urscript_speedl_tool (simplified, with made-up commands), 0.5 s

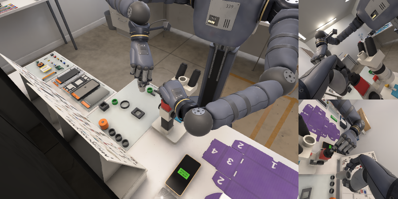R -51 444 480, -25 96 -8, 30 0 -95, 23, tips 14 25 124, 24 63 125, 6 63 125, -11 42 56, -22 42 51. L 46 490 445, -25 82 52, 22 57 -79, 0, tips 21 -44 80, 18 -48 124, 6 -44 74, -10 -40 66, -22 -39 60. Base. Camera 754, -4 75 66, 100 5 0

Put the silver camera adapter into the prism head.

right: speedl(in_tool([0.157, 0.021, -0.162, 0.00, 0.00, 0.02]), a=5)
right: rq_move(233)
right: set_thumb([0.000, 0.000, 0.000])
right: set_index([0.000, 0.000, 0.000])
right: set_middle([0.000, 0.000, 0.000])
right: set_ring([0.000, 0.000, 0.000])
right: set_little([0.000, 0.000, 0.000])
left: speedl(in_tool([0.000, 0.000, 0.000, 0.00, 0.00, 0.00]), a=5)
left: rq_move(255)
left: set_thumb([0.000, 0.000, 0.000])
left: set_index([0.000, 0.000, 0.000])
left: set_middle([0.000, 0.000, 0.000])
left: set_ring([0.000, 0.000, 0.000])
left: set_little([0.000, 0.000, 0.000])
set_base([0.000, 0.000, 0.000])
